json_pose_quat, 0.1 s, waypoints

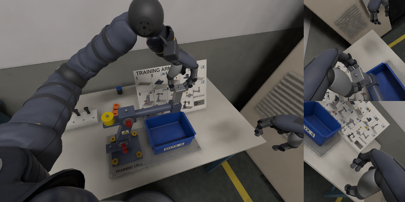R 431 -280 242, 0 0 -100, 71 71 0, 41, tips 15 18 124, 23 75 125, 6 75 126, -10 40 66, -21 39 60. L 447 44 371, -2 1 -100, -58 82 2, 30, tips 15 -23 124, 24 -68 126, 6 -68 125, -10 -43 56, -22 -42 50. Base. Head 19 48. Camera 124 26 650, 63 22 -75, 33 -94 0
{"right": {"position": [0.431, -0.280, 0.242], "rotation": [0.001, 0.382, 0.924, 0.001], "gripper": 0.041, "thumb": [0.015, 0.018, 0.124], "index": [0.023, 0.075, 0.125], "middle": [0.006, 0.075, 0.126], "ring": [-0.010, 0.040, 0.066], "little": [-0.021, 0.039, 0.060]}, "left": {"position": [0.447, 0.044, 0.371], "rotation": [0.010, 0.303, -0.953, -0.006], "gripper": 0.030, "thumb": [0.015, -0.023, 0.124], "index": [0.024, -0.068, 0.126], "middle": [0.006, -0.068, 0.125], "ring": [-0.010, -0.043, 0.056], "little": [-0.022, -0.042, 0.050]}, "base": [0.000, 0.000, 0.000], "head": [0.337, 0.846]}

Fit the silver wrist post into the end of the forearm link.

{"right": {"rotation": [0.002, 0.382, 0.924, 0.002], "gripper": 0.042, "thumb": [0.016, 0.018, 0.124], "index": [0.024, 0.074, 0.125], "ring": [-0.010, 0.040, 0.067], "little": [-0.021, 0.039, 0.059]}, "left": {"position": [0.446, 0.044, 0.343], "rotation": [0.005, 0.306, -0.952, -0.009], "gripper": 0.015, "thumb": [0.018, -0.051, 0.115], "index": [0.022, -0.054, 0.121], "middle": [0.006, -0.056, 0.120], "little": [-0.021, -0.041, 0.051]}, "head": [0.321, 0.840]}
